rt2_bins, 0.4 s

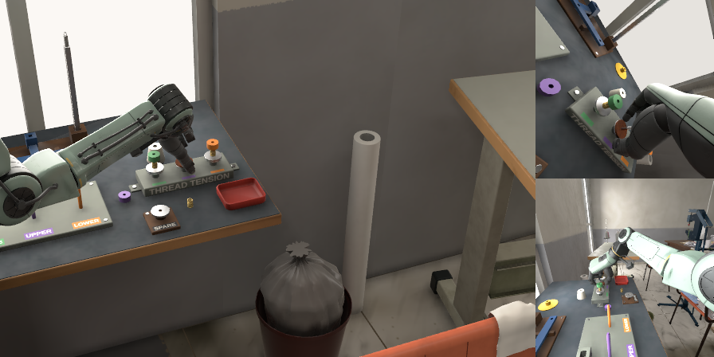R 575 -305 831, 22 -31 -93, 85 53 3, 24, tips 19 26 149, 19 86 150, 8 52 89, -13 48 80. Camera -969 -651 1916, 81 9 -58, 12 -99 1

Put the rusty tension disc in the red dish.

0 128 128 128 128 128 128 217 128 130 128 128 124 128 128 128 128 128 128 128
